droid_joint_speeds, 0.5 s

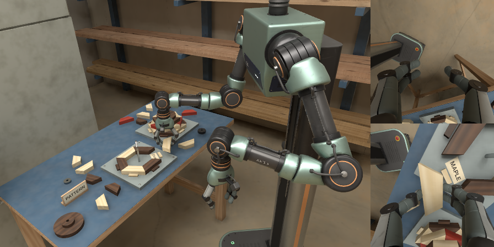R joints 11 -5 85 -5 -97 5, 478 -203 85, -1 0 -100, 100 -9 -1, 36, tips 0 -26 145, 12 27 147, -12 27 147. L joints -23 35 133 33 -103 -132, 292 314 181, 0 0 -100, 91 41 0, 48, tips 0 33 146, 12 -32 147, -12 -32 147. Torso joints 931. Base. Camera 407 1003 883, -2 -87 -50, -100 5 -6

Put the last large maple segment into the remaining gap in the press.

[0.36, -0.04, -0.59, -0.03, 0.23, -0.69, 0.84, 0.000, 0.000, 0.000, 0.000, 0.000, 0.000, 0.000, 0.000, 0.000, -0.01, 0.01, 0.00, 0.00, 0.01, 0.01, 0.62, 0.000, 0.000, 0.000, 0.000, 0.000, 0.000, 0.000, 0.000, 0.000, 0.000, 0.000, 0.000, 0.000]
